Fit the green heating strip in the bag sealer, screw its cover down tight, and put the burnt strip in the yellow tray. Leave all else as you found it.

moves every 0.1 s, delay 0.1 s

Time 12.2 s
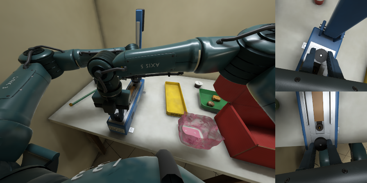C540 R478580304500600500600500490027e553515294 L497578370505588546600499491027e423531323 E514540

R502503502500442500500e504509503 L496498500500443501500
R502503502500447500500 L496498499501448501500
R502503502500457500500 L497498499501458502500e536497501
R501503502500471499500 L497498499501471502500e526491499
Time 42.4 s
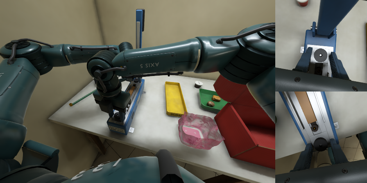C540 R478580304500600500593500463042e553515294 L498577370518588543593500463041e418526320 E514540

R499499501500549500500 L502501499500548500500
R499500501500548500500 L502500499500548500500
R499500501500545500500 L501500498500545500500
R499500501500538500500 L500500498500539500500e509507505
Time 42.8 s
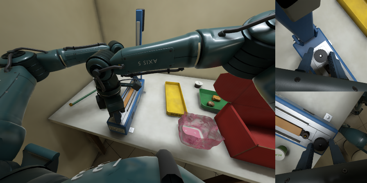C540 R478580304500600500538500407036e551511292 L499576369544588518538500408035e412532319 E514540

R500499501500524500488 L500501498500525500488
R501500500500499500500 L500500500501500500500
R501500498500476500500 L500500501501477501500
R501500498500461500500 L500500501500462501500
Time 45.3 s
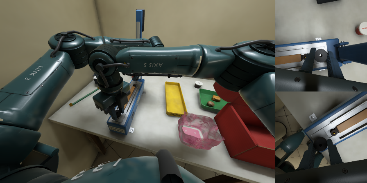C540 R480576304500600500557500582029e555521296 L496573369461588526556500583027e449521324 E514540

R502499500 L502499500
R509497499500502500500 L509497495500501500500
R520495498500504500500 L518496488500502500500
R535499496500508500500 L531501480501504500500
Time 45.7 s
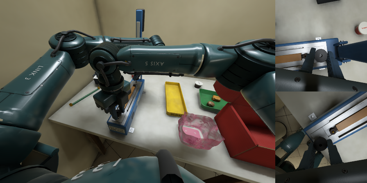C540 R481575304500600500557500582029e557520295 L498572369461588526557500582027e451521324 E514540

R546505495500510499500 L539508475500505500500e526500496
R551509495500512499500 L537515477500505500500
R549510496500512500500e547501488 L529518482500504500500
R540513496499511500500 L519520488500503500500
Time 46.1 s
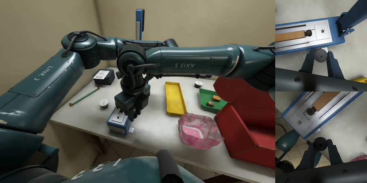C540 R496576302500600501566500575029e574521293 L510574361462588529561500579027e460521323 E514540

R529516497499509500500 L512519492500503500500
R518518498500507499500 L506519496500502499500
R511519500500505499500 L503520498500502499500
R506519500500504500500 L501521499
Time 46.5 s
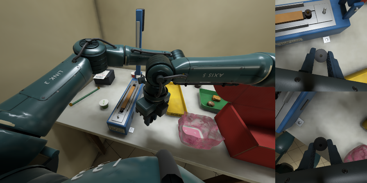C540 R512583301500600500577500563029e587523290 L518583356464588531565500576027e465526323 E514540

R504519500500503500500 L500521499499502500500
R502519500500503500500 L500520500
R500520500500503500500 L500520500500502500500
R499520500500503500500 L500519500e501505500
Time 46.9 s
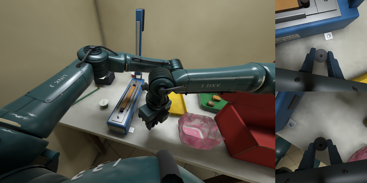C540 R514590301500600500580500560029e588527290 L518590355465588531567500575027e465530324 E514540

R500519500500503500500 L500516500e501504500
R500518500500503500500 L500509501
R500515501501503500500
R500509500
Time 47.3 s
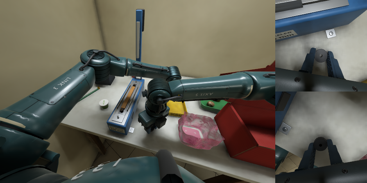C540 R513599301500600500583500556029e588531291 L518598356465588532568500574027e465533324 E514540

hold
hold
R500500500 L500500500
hold
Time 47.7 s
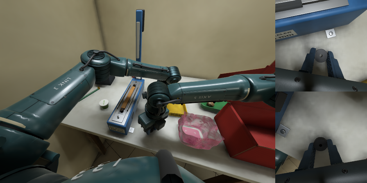C540 R513601301500600501584500555029e588532291 L518598356465588532568500574027e465533324 E514540

hold
hold
R500500501500500500514 L500500501500500500515
hold
R500500500 L500500500
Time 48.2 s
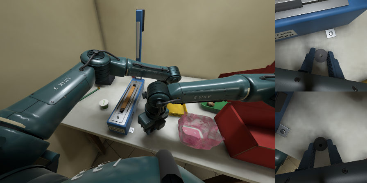C540 R513600301500600501584500554032e587532291 L518598356465588532568500574033e465533324 E514540

hold
L500495500499502500495
L500484500498505500500
L499471500496508499492
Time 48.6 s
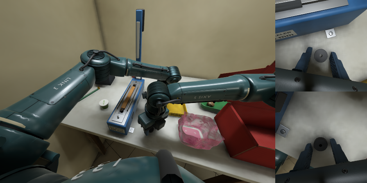C540 R513601301500600501584500554043e587532291 L518597356466588532568500573040e465533324 E514540

L495462500495512498500
R500496500500501500505 L488460501493515498500
R500486500500505500500 L480466502492516498500e467480501
R500472500500509500510 L475473502492516498500
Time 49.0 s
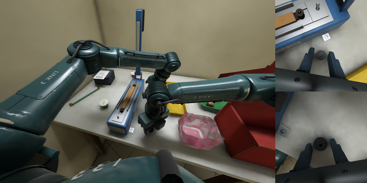C540 R513600301500600501584500554045e587532291 L516583356473591531580503561032e457526324 E514540

R500459500500513500500 L473476502492517498500
R498452501500516500510 L472477502491517498500
R494451505499517500500 L471478503491517498500
R488457509499518500500 L471480504492517498500
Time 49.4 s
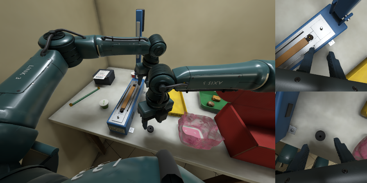C540 R513585301500600501592500538064e588524289 L505572357483595525592506539032e441520324 E514540

R481468515500518500500 L471486507492517498500
R474480519500518500500 L472492510492516498500
R469490525500518500500e465490508 L472498513492516498500
R465496529500519501500 L472503516492517498500
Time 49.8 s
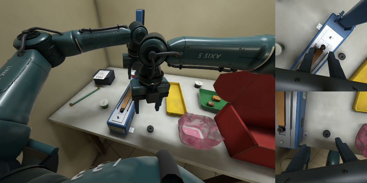C540 R506570307500600500599500513065e580516290 L493565359491598517599506514032e428521322 E514540

R462500531500519501500 L473509519492518498500
R463504530500518500500 L474512521492517498500
R467510527501516500500 L476513520492516498500e493508499
R476516520501512500500 L479511517494513498500
